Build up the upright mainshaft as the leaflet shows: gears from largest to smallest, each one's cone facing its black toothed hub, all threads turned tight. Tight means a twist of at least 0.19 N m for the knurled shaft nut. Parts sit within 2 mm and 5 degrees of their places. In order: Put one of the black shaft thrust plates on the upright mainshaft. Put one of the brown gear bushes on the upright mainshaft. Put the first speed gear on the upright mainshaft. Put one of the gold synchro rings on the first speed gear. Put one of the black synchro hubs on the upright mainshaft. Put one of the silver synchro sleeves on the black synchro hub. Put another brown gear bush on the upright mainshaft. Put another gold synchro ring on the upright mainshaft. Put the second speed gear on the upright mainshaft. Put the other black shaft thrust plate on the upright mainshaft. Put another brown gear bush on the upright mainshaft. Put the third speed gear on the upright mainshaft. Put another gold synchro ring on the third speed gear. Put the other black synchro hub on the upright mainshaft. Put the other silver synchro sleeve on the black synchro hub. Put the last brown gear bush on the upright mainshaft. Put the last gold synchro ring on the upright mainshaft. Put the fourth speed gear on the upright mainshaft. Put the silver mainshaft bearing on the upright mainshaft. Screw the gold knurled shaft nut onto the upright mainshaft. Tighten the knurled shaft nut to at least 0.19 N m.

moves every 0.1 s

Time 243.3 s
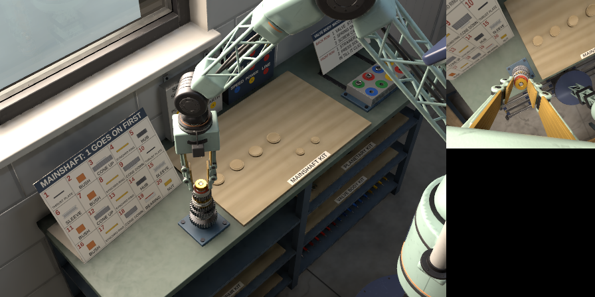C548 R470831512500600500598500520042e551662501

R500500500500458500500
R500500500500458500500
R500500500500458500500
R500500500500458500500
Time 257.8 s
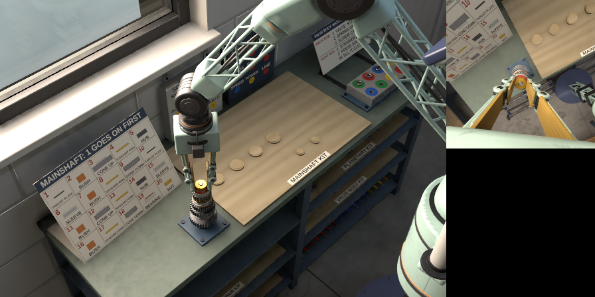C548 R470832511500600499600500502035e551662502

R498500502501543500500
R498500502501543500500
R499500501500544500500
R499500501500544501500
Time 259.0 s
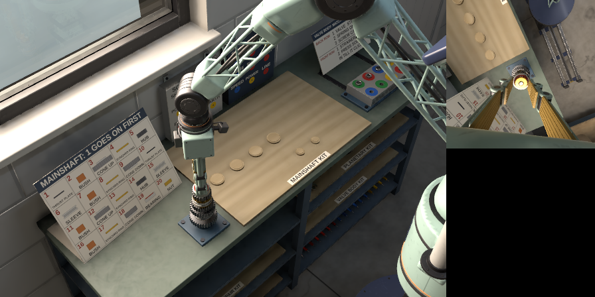C548 R470832512500600500515500401042e551662502

hold
R501499500500489500500
R500500500500473500500
R500500500500461500500
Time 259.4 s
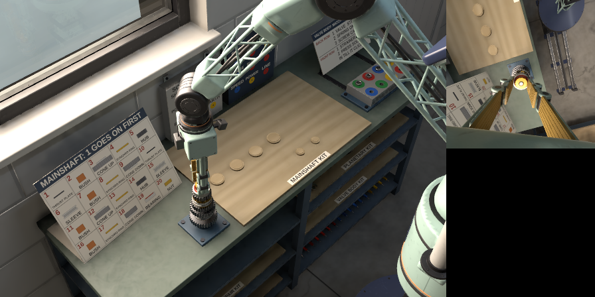C548 R470832512500600500538500408042e551662502

R500500500500458500500
R500500500500458500500
R500500500500458500500
R500500500500458500500
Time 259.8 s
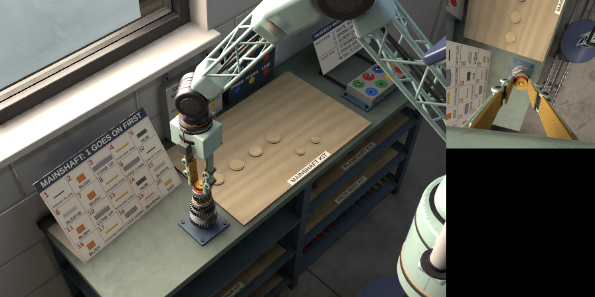C548 R470832512500600500584500446042e551662502

R500500500500458500500
R500500500500458500500
R500500500500458500500
R500500500500458500500
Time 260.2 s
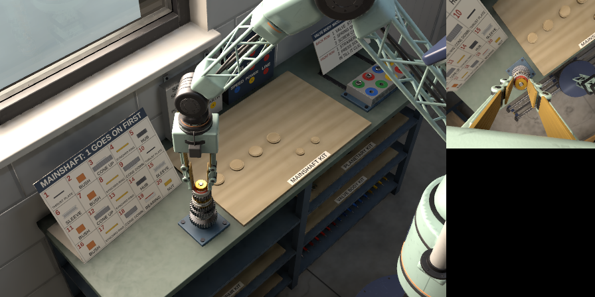C548 R470832512500600500600500503042e551662502

R500500500500458500500
R500500500500458500500
R500500500500458500500
R500500500500457500500
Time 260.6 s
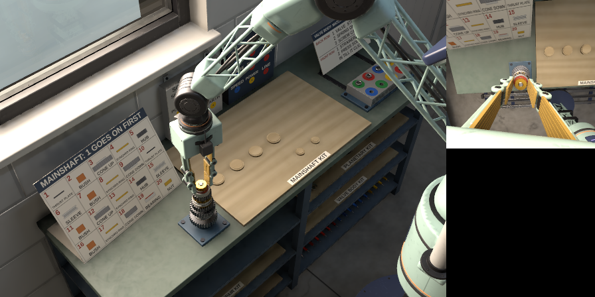C548 R470832512500600500580500560042e551662502

R500500500500457500500
R500500500500456500500
R500500500500456500500
R500500500500456500500
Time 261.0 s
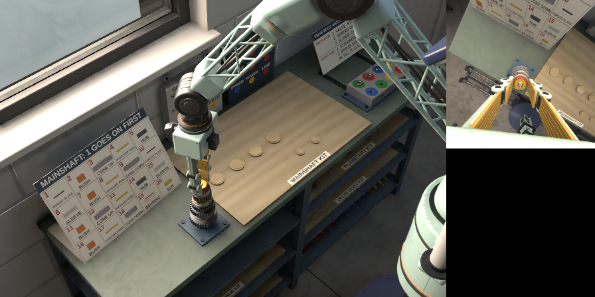C548 R470832512500600500530500595042e551662502

R500500500500456500500
R500500500500456500500
R500500500500457500500
R500500500500457500500
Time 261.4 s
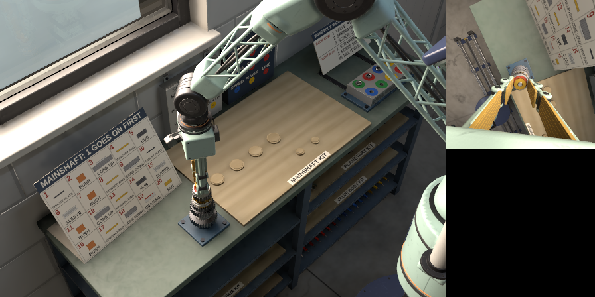C548 R470832512500600500468500595042e551662502

R500500500500457500500
R500500500500457500500
R500500500500458500500
R500500500500458500500
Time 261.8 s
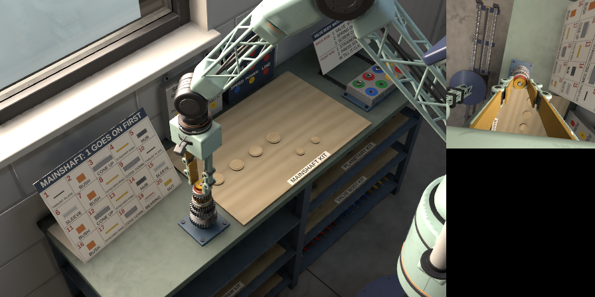C548 R470832512500600500419500559042e551662501

R500500500500458500500
R500500500500458500500
R500500500500458500500
R500500500500458500500
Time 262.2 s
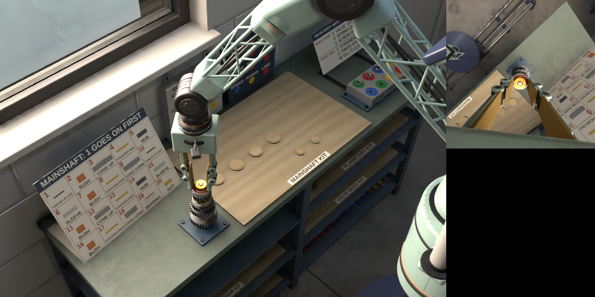C548 R470832512500600500400500503042e551662501

R500500500500458500500
R500500500500458500500
R500500500500463500500
R500500500500478500500
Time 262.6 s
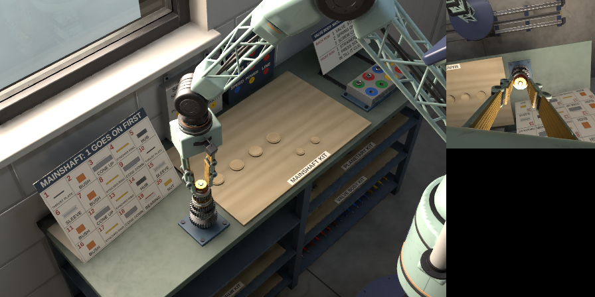C548 R470832512500600500413500450042e551662501

hold
hold
R500500500500501500483
hold
hold
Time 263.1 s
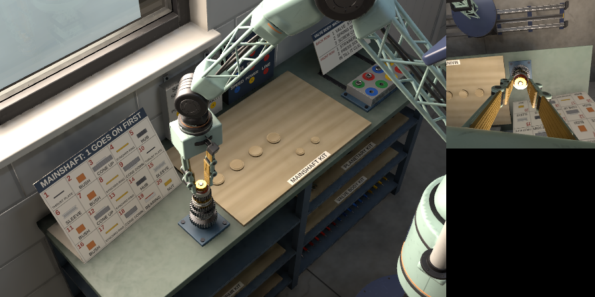C548 R470832512500600500414500448041e551662501

hold
hold
hold
hold
hold
